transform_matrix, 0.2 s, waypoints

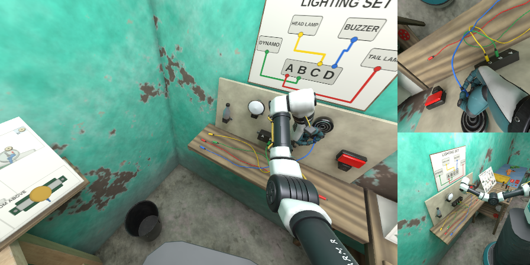R 600 -353 205, 7 -90 -42, 12 43 -89, 1, tips 18 34 106, 19 56 108, 7 45 63, -10 43 56, -22 42 51. Base. Head 13 41. Camera 93 16 649, 71 17 -68, 22 -98 -1
matrix: -0.990 0.125 0.071 0.600 -0.011 0.429 -0.903 -0.353 -0.143 -0.895 -0.423 0.205; gripper: 0.001; thumb: 0.018 0.034 0.106; index: 0.019 0.056 0.108; middle: 0.007 0.045 0.063; ring: -0.010 0.043 0.056; little: -0.022 0.042 0.051
base: 0.000 0.000 0.000
head: 0.219 0.714

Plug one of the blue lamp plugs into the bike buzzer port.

matrix: -0.990 0.125 0.072 0.601 -0.012 0.429 -0.903 -0.354 -0.143 -0.895 -0.423 0.205; gripper: 0.000; thumb: 0.018 0.045 0.101; index: 0.021 0.046 0.102; ring: -0.010 0.044 0.056; little: -0.021 0.041 0.051
head: 0.219 0.716
